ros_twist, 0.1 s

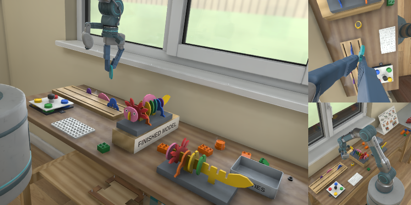R 557 79 228, 1 1 -100, -93 37 0, 5. Base. Camera -80 -763 481, 70 62 -35, 69 -72 10

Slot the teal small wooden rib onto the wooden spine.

twist: {linear: {x: -0.019, y: -0.246, z: 0.049}, angular: {x: 0.01, y: 0.02, z: -0.46}}
gripper: {position: 0.000}
cmd_vel: {linear: {x: 0.000, y: 0.000}, angular: {z: 0.00}}
